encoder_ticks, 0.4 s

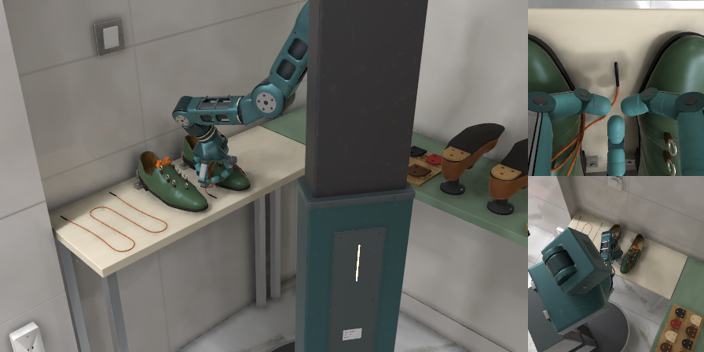R joints -56 21 59 -24 -104 -38, 324 289 37, 5 11 -99, -8 99 10, 13, tips 0 -15 137, 13 7 136, -13 8 136. Torso joints 828. Base. Camera -1230 386 934, 86 -14 -49, -17 -99 -1
1411,2283,2717,1780,859,1615,13,0,-15,137,13,7,136,-13,8,136,828,0,0,2048

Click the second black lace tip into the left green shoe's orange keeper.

1378,2320,2619,1686,932,1448,14,0,-15,137,13,7,136,-14,8,137,828,0,0,2048
